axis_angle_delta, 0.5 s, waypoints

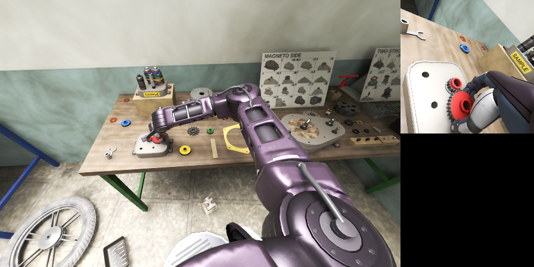R 580 -68 52, 1 -2 -100, 98 18 1, 50, tips 12 6 105, 20 68 106, 5 69 105, -8 36 47, -18 35 43. Base. Head -29 49. Camera 120 -39 556, 58 -31 -75, -48 -88 0

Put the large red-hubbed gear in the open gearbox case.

position: 0.0 0.0 0.0; rotation: -0.50 0.76 -0.42 0.1; gripper: 6.4; thumb: 0.0 -0.8 0.0; index: 0.0 1.1 0.0; middle: 0.0 1.1 0.0; ring: 0.0 0.0 0.1; little: 0.0 0.0 0.1
